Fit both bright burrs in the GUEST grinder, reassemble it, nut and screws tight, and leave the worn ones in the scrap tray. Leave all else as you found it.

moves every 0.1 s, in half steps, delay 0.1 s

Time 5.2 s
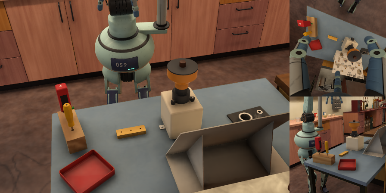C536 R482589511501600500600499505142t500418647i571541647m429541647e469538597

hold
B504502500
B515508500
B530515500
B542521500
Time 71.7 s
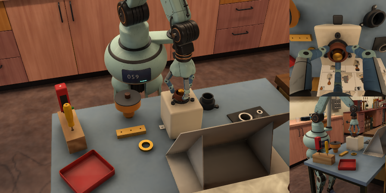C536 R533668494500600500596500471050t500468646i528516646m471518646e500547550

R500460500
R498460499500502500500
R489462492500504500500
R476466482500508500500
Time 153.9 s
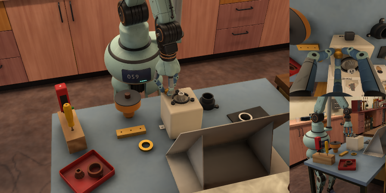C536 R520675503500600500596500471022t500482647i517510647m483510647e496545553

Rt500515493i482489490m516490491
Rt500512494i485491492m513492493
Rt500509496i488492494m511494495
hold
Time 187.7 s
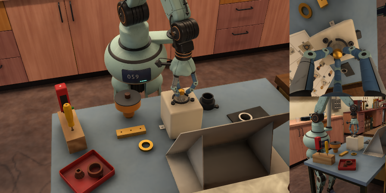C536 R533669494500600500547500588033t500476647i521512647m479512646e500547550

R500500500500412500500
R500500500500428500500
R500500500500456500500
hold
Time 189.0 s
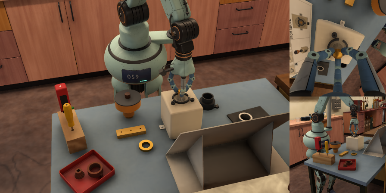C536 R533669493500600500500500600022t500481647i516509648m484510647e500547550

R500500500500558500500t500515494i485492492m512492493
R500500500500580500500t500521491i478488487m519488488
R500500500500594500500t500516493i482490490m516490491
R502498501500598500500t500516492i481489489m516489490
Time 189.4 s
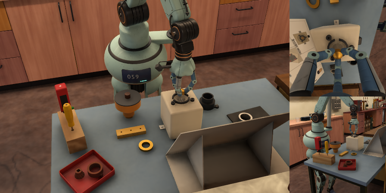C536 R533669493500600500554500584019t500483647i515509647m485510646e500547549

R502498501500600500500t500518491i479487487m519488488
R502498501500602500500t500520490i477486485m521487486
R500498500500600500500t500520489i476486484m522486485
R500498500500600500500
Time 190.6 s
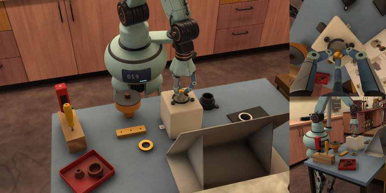C536 R533669494500600500528501404018t500484647i515509646m485510646e500547549

R500498500498600499500
R500498500500600500500
R498498499500598500500
R498498499500588500500
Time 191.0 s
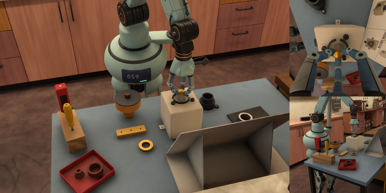C536 R533669494500600500455500410018t500484646i516506646m486512646e500547549

R498498499500578500500t500520490i475489484m519482485
R500498500500564500500i473492484m517481486
R501498498500554500500
R501498498499538502500i471495485m516480487
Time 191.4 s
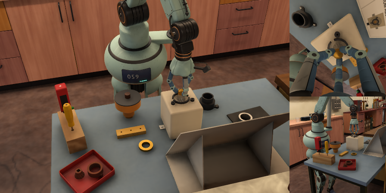C536 R533669494500600501418501443018t500484647i518503646m488512645e500547549

R500500500500498500500i470496484
Rm515479486
hold
hold
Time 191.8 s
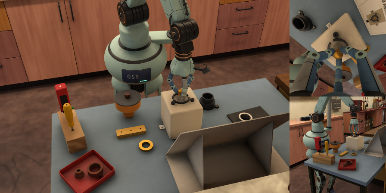C536 R533669494500600501418501442018t500484647i517505646m487511645e500547549

Rt501519490i470496484m516478486
Rt501518491i473493485m517482487
Rt500508496i488497495m508492495
Rt500499500i501500500m500501500
Rt500497500i502502500m498501500
Rt500496500i503502500m496502500
Rt500490499i506507499m490503500
Ri506508500m490502501
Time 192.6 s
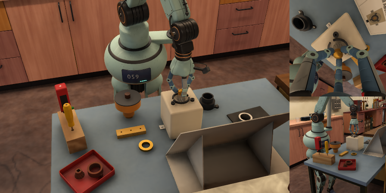C536 R533669494500600501418501443028t500479647i521507646m483514646e500547549

Rt500494500i503506500m494500501
hold
Ri499501500m500499500
Rm500499500
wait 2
R500484500t500492500i507505500m492504500
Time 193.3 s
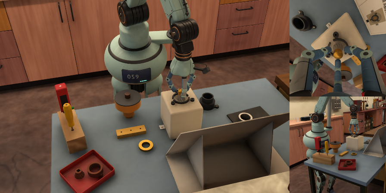C536 R533669494500600501418501443039t500473647i524513646m477514646e500547549

R503466500t500484500i513508500m486508500
R510458500
R524462500t500491500
R552484500
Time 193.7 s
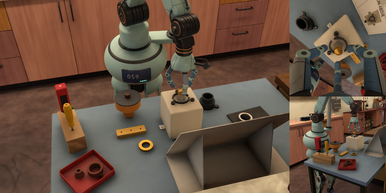C536 R534662494500600501418501443066t500458647i535520647m465520647e499545553

R577508499500498500500
R590526498
R594534499
R592536499498498499500
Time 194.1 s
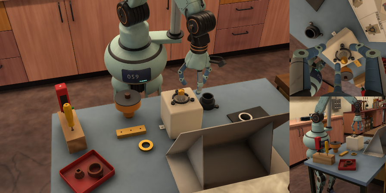C536 R552664494500600501419500442070t500457647i537521646m463521647e509551548

R590538501
R593538501
R593538501500498500500
R593540501
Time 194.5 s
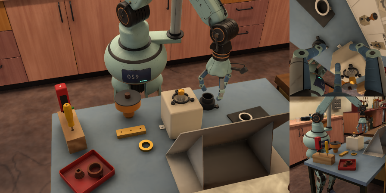C536 R572672495500600500419500441070t500457647i537521646m463521646e523560543

R592540499
R592544499
R584550499500498497500
R573560501
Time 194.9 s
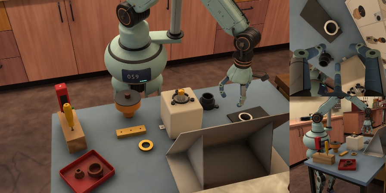C536 R592682495499600501420500441070t500457647i537521646m463521646e536573539

R557566499498498499500
R533558499
R513542499
R503520500
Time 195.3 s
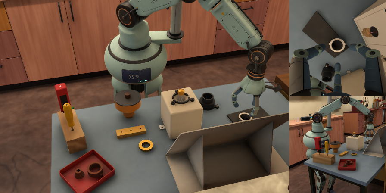C536 R603695496499600500420499440070t500457647i537521646m463521646e544584537

R498506499
hold
hold
hold
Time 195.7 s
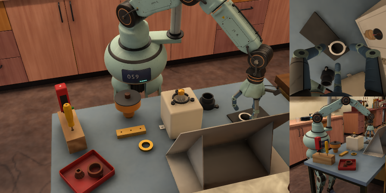C536 R602697495500600500420500440070t500457647i537521646m463521646e544584537

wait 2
R500510503500502500500
R500522503500504500500
R499534502500504500500
R499538502500504500500
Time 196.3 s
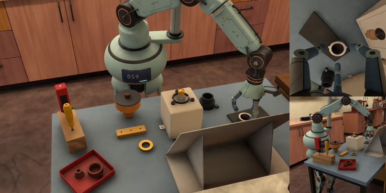C536 R603700496500600500419500441070t500457647i537521646m463521646e545587536

R499532502
R500520500
R500510500
hold
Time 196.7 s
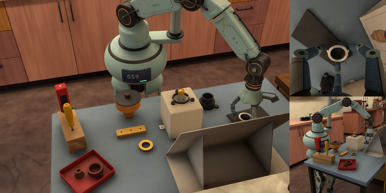C536 R602706496500600500418500442070t500457647i537521646m463521646e546590535

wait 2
Rt500505500i496498500m504498500
hold
Rt500505500i496498500m504498500
Rt500506500i496498500m504497500
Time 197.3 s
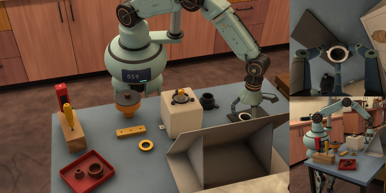C536 R602706496500600500418500442062t500461647i534519646m466520647e546590535

Rt500506500i496498500m504497500
Rt500506500i496498500m504497500
Rt500506500i496498500m504498500
Rt500501500i496498500m501500500
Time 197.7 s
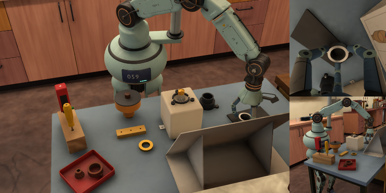C536 R602706496500600500418500442052t500467647i530517647m469518647e546590535

Rt500504499i497498499m504498499
Rt500509497i490494497m511493497
R500500500t500515495i484490494m518489494
Rt500516495i482489493m519489493
Rt500515495
Ri482490493
Rm518489493
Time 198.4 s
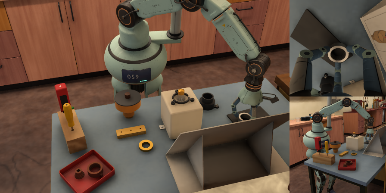C536 R602706496500600500418500442050t500469647i529517646m471517647e546590535

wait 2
R500482500500498500500
R497466500500494500500
R493454500500482500500
R487452501500468500500
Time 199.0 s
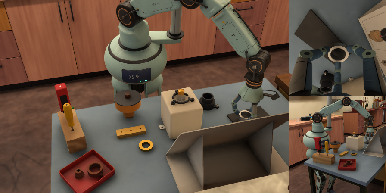C536 R602700496500600500423500437050t500469647i529517646m471517647e544586536

R478454499500464500500
R471458499500464500500
R466462500502462501500
R463464500502462501500
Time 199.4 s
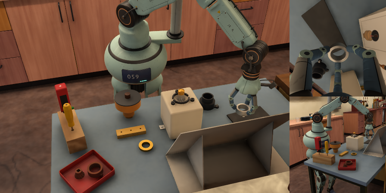C536 R596691496500600500444500417050t500469647i529517646m471517647e539577538

R461468499500464500500
R460468501500464500500
R458470500500464500500
R458472500502464501500
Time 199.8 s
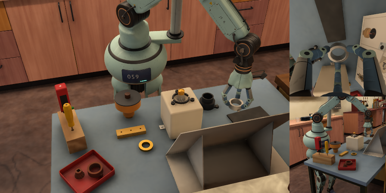C536 R587684495500600500469500405050t500469647i529517646m471517647e532569540

R456474500502464501500
R456474500499464502500
R456474500499462502500i481491493m518488493
R456474500502462501500
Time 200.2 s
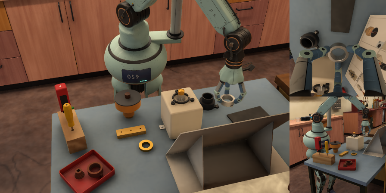C536 R577678495500600499496499400050t500469647i529517646m471517647e525562542

R457474498502464501500
R457474498500464500500
R456474500500462500500
R457474501500464500500
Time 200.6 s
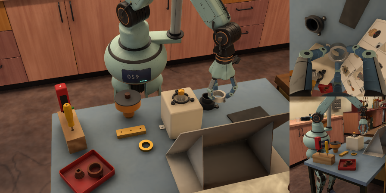C536 R568673495500600500525500403050t500469647i528517646m470517647e518557544

R456474500502464501500
R457474498500464503500
R457476498499464502500
R457474501500462500500
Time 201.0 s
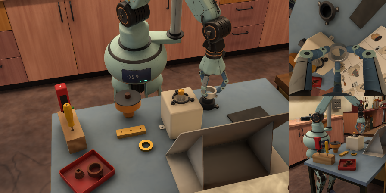C536 R558667494500600499551500414050t500469647i528517646m470517647e511552547

R456474500500462500500
R456474500502464501500
R456474500502464501500
R456476500500464500500
